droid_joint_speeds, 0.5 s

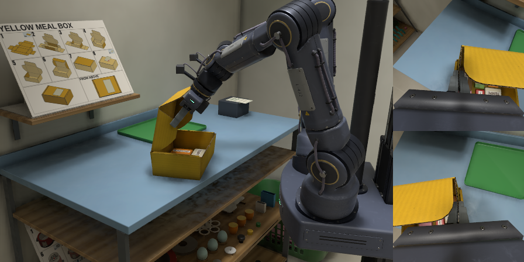R joints -73 23 -71 109 -5 33 12, 501 -184 1005, 53 -4 -84, -8 -100 0, 2. L joints -29 25 10 104 -61 47 73, 507 25 1001, 61 -1 -79, 1 -100 2, 2. Torso joints 440. Base. Camera 216 1127 1346, 19 -93 -31, -98 -20 1

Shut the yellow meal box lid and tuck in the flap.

[-0.16, 0.19, -0.17, 0.61, -0.08, -1.24, 0.21, 1.00, -0.25, 0.16, -0.28, 0.57, -1.62, 0.02, 1.77, 1.00, 0.000, 0.000, 0.000, 0.000]
